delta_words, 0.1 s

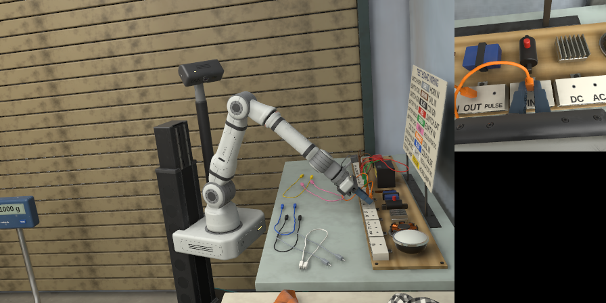R 439 660 1629, 70 70 -14, -20 0 -98, 11. Base. Camera 1534, -3 25 97, 99 12 0

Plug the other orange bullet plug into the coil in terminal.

R up 1 open 15 B500500500
